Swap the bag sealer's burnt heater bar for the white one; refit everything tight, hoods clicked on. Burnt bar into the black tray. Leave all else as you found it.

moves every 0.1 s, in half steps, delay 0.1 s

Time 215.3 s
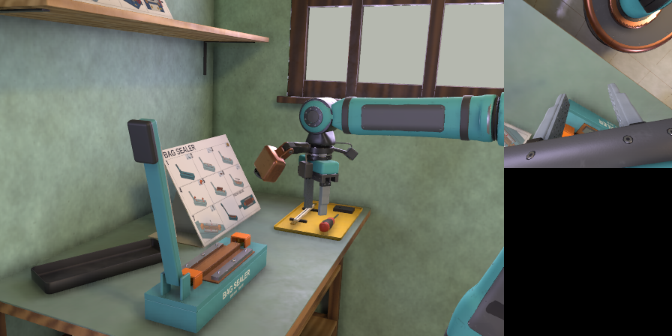C512 R540585530500600499544499410055

R536534646504462499500
R535534648503462498500
R537534650503462498500
R537532650502462499500
R537532650502462499500
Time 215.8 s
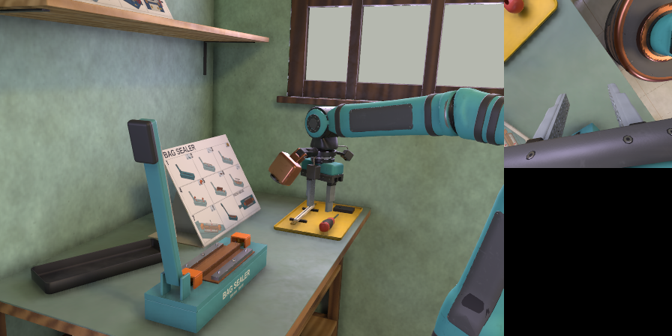C512 R548593562500600499568500427055

R537532650502462499500
R537534650503462498500
R536534646503462498500
R533530635503466498500
R527524608502472499500
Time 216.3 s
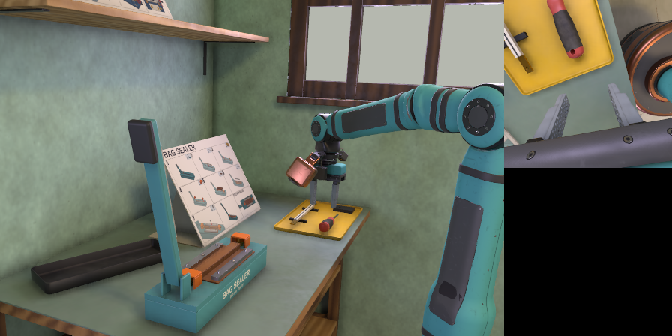C512 R556601594500600500587500450055

R519516577502482499500
R510508542502490499500
hold
hold
hold
